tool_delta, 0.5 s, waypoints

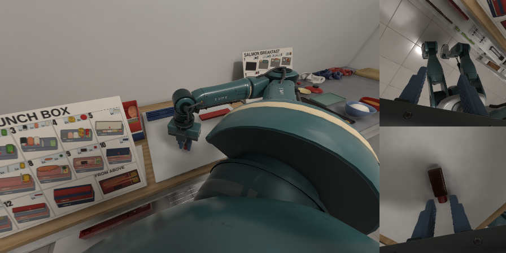R -19 406 329, 0 100 0, 95 0 -30, 24. L -343 218 -119, 20 96 19, 66 -28 69, 50. Base. Head -53 42. Camera 440, 0 67 74, 100 0 0

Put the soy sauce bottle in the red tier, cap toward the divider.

R510501477500500430500 L500500500 B500500500
